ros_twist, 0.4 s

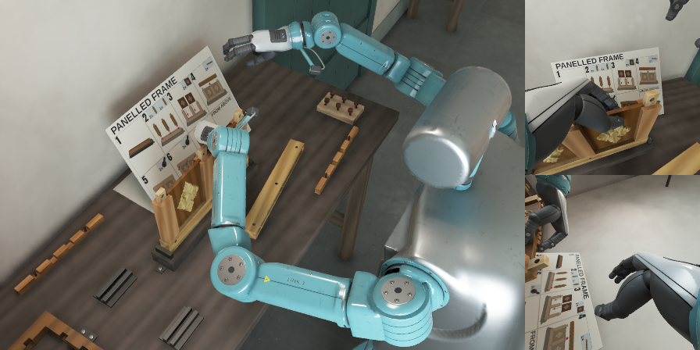R 692 -191 339, 71 20 -68, 38 70 60, 60, tips 15 9 124, 21 84 125, 4 85 125. L 646 -38 214, 3 -59 -81, -100 -8 1, 7, tips 16 -34 125, 22 -55 126, 4 -57 125. Base. Camera 25 758 1239, 35 -55 -76, -85 -53 0

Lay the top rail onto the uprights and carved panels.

right_twist: {linear: {x: 0.000, y: 0.000, z: 0.000}, angular: {x: 0.00, y: 0.00, z: 0.00}}
right_gripper: {position: 0.060}
right_thumb: {thumb_x: 0.000, thumb_y: 0.000, thumb_z: 0.000}
right_index: {index_x: 0.000, index_y: 0.000, index_z: 0.000}
right_middle: {middle_x: 0.000, middle_y: 0.000, middle_z: 0.000}
left_twist: {linear: {x: 0.000, y: 0.000, z: 0.000}, angular: {x: 0.00, y: 0.00, z: 0.00}}
left_gripper: {position: 0.028}
left_thumb: {thumb_x: 0.000, thumb_y: 0.024, thumb_z: 0.000}
left_index: {index_x: -0.002, index_y: -0.033, index_z: 0.000}
left_middle: {middle_x: 0.000, middle_y: -0.031, middle_z: 0.000}
cmd_vel: {linear: {x: 0.000, y: 0.000}, angular: {z: 0.000}}
